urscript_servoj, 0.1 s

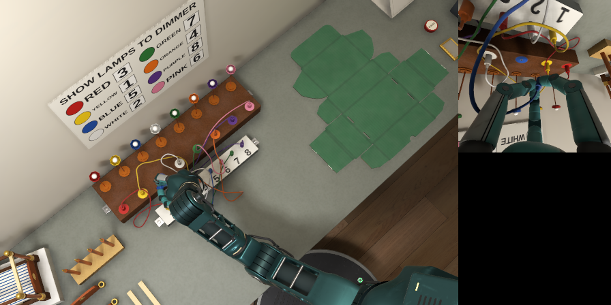R joints 7 36 93 -30 -107 -65, 655 -115 907, 66 0 -75, 43 81 39, 4, tips 0 -5 151, 16 9 152, -6 3 151. Torso joints 588. Base. Camera 352 89 2211, 13 -27 -96, -91 -41 0
servoj([0.1299, 0.6364, 1.6203, -0.5307, -1.8691, -1.1322])
rq_move(249)
set_thumb([0.000, -0.005, 0.151])
set_index([0.016, 0.009, 0.152])
set_middle([-0.006, 0.003, 0.151])
set_torso([0.588])
set_base([0.000, 0.000, 0.0000])

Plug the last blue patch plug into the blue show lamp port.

servoj([0.1110, 0.7411, 1.4362, -0.6472, -1.8168, -1.3786])
rq_move(191)
set_thumb([0.000, 0.023, 0.130])
set_index([-0.021, -0.012, 0.121])
set_middle([0.029, -0.017, 0.116])
